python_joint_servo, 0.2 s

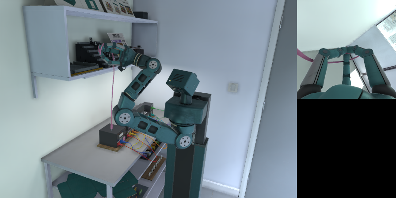R joints 48 110 110 -36 -106 -114, 308 -325 1587, 72 -66 22, 70 69 -20, 5, tips 0 -7 149, 8 4 150, -14 8 152. Torso joints 515. Base. Camera 1093 249 1671, -88 -38 -30, -41 91 4
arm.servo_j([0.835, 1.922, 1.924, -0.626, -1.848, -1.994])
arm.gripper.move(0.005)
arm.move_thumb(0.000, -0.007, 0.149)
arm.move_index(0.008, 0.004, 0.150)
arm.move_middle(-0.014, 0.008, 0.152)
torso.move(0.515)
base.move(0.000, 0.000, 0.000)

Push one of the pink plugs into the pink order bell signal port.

arm.servo_j([1.043, 1.924, 1.907, -0.506, -1.893, -1.977])
arm.gripper.move(0.000)
arm.move_thumb(0.000, 0.002, 0.143)
arm.move_index(-0.008, -0.005, 0.138)
arm.move_middle(0.010, -0.006, 0.136)
